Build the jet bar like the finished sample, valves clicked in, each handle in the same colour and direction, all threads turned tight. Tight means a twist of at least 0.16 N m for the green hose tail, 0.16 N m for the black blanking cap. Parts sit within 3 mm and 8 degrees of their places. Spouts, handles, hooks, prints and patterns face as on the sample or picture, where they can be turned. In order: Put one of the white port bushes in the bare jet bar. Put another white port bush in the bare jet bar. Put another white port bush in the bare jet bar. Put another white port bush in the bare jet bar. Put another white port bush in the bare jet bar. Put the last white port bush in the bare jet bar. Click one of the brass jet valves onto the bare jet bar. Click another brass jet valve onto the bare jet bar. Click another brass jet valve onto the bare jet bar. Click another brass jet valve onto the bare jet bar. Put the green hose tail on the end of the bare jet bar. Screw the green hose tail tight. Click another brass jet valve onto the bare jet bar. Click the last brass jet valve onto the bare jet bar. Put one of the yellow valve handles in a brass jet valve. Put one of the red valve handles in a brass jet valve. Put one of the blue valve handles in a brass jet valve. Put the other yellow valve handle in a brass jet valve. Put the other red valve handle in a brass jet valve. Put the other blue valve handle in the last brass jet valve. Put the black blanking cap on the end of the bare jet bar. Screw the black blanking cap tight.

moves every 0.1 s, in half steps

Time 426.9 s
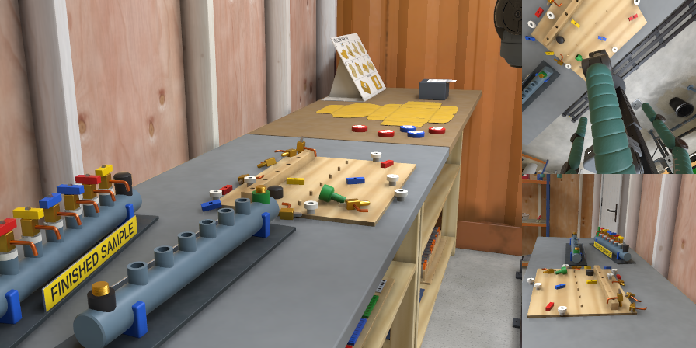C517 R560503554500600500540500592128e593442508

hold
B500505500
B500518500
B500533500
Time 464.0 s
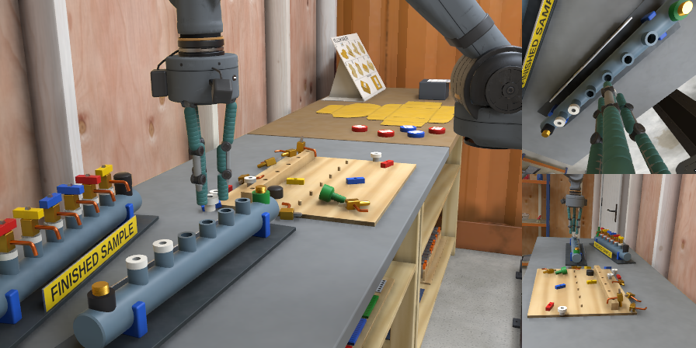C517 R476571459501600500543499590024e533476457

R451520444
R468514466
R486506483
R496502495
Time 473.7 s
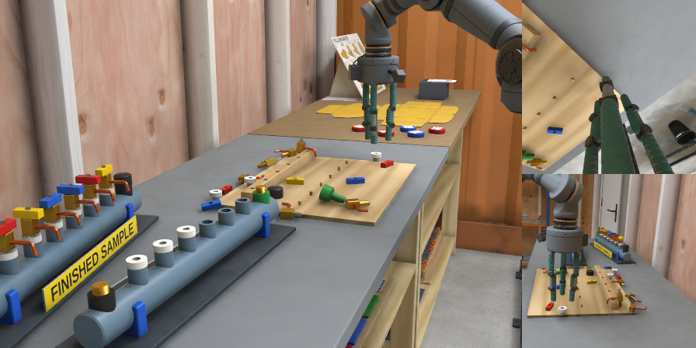C517 R569586625502600500540499592044e592499573

hold
hold
R499500498
hold
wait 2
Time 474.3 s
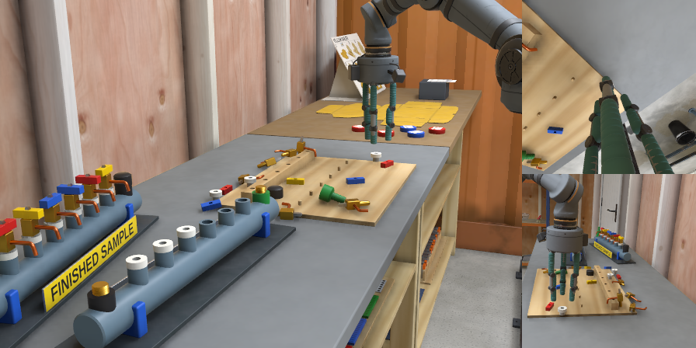C517 R569586625501600500540499592044e592498573

R500514500
R500526500501500502500
R498532501
R500532500
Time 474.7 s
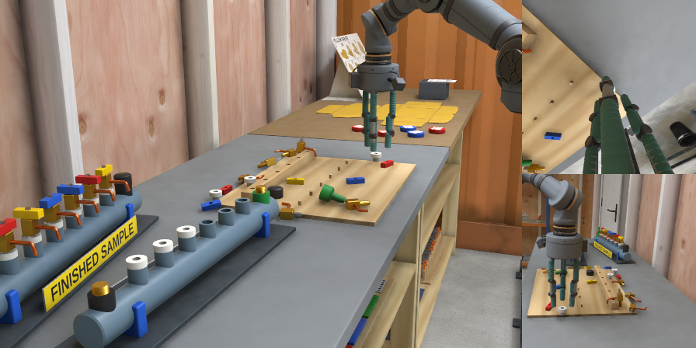C517 R569592625501600500540500592044e592500574

R500528500
R500522500
R500512500
R500504500
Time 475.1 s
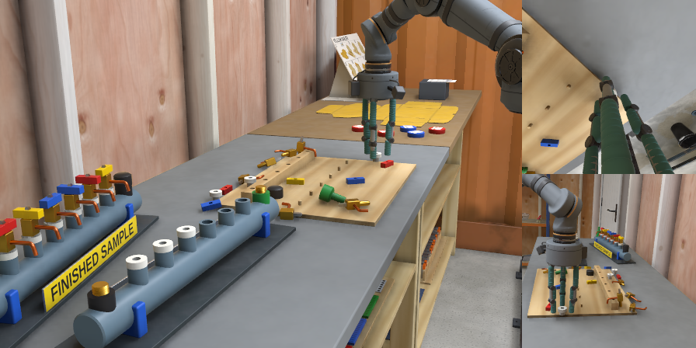C517 R569596625501600500540499592044e592501574

hold
R500500500501500502460
R500500500501500502460
R501500502500500500460
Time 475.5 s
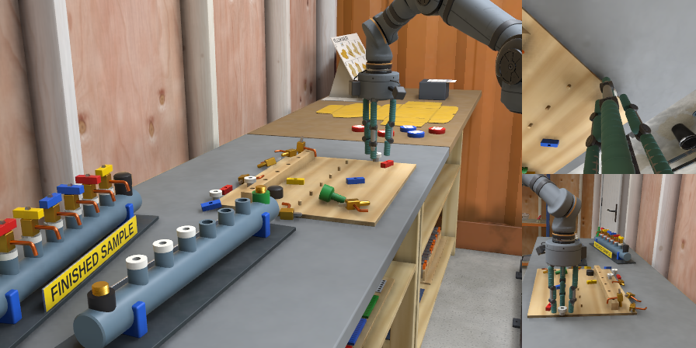C517 R569596625500600501540500592038e592501574

R500500500500500500460
hold
hold
hold
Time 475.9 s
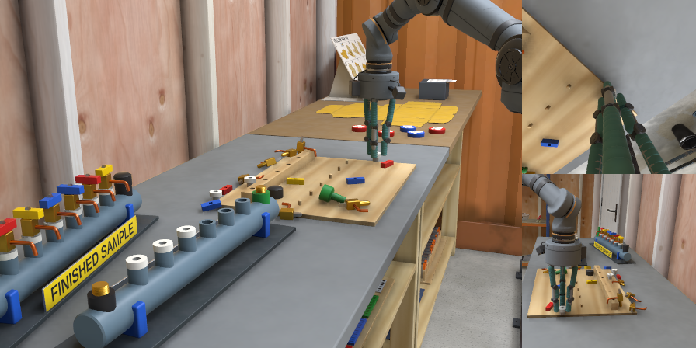C517 R569596625500600501540500592025e592501574

hold
hold
hold
R497476497
